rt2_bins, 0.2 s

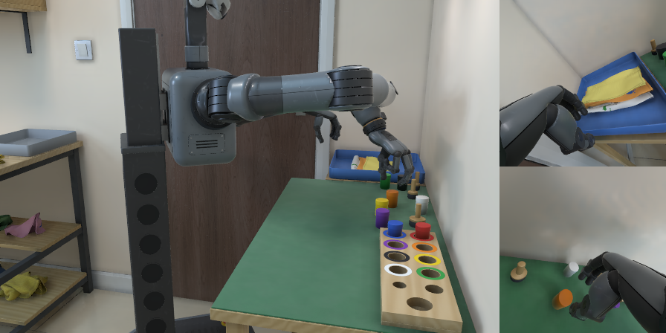R 559 -214 852, 0 0 -100, 40 -92 0, 46, tips 17 16 124, 26 78 125, 6 78 124, -13 40 66. L 571 244 876, 17 0 -99, -99 4 -17, 37, tips 17 -20 124, 26 -73 125, 6 -73 125, -15 -73 121. Base. Camera -157 -1297 1220, 26 93 -26, 96 -27 -1

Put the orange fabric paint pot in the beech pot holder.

0 132 133 128 127 128 130 132 128 128 128 128 128 128 128 128 128 128 128 128 128 128 128 128 128 128 157 128 128 128 128 128 128 128 128 128 128 128 128 128 128 128
